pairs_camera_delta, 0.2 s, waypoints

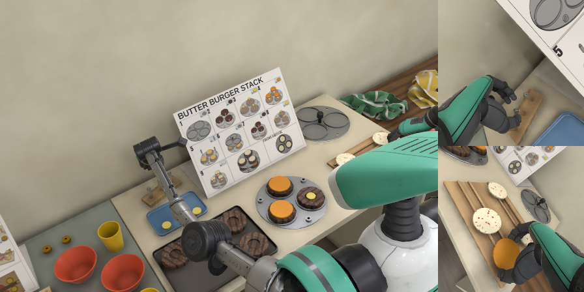R 627 13 1448, 11 76 64, -87 -23 43, 64, tips 15 7 124, 24 86 125, 6 87 125, -10 40 61, -21 40 56. L -194 90 1411, 11 76 64, 29 59 -76, 29, tips 15 -23 124, 24 -66 125, 6 -67 125, -10 -40 66, -21 -39 59. Base. Camera 1038, -11 -76 -64

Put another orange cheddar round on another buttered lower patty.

R: position x=-14 y=-4 z=-12 rotation rx=+0.0 ry=+0.0 rz=+0.0 grip=-15 thumb thumb_x=+0 thumb_y=+6 thumb_z=+0 index index_x=-1 index_y=-2 index_z=+0 middle middle_x=+0 middle_y=-1 middle_z=+0 ring ring_x=+0 ring_y=+0 ring_z=+0 little little_x=+0 little_y=+1 little_z=-1 | L: position x=+1 y=+3 z=+2 rotation rx=+0.4 ry=-0.2 rz=+0.1 grip=-5 thumb thumb_x=+0 thumb_y=-5 thumb_z=-1 index index_x=+0 index_y=+1 index_z=-1 middle middle_x=+0 middle_y=+2 middle_z=-1 ring ring_x=+0 ring_y=+0 ring_z=-1 little little_x=+0 little_y=+0 little_z=-1 | base forward=+0 left=+0 turn_left=+0.0
